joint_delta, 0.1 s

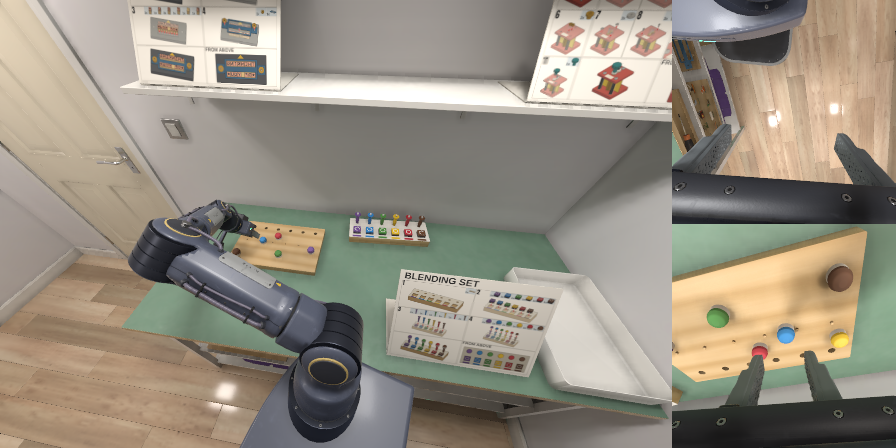R joints -13 66 -67 76 24 40 49, 547 -491 938, 5 -45 -89, 99 10 0, 42. L joints -7 -8 7 127 -20 67 23, 278 209 1109, 0 0 -100, 0 100 0, 110. Torso joints 590. Base. Head -67 46. Camera 4 -75 1606, 27 -64 -72, -92 -39 0

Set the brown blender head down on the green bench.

R488564491420502558579500 E500500
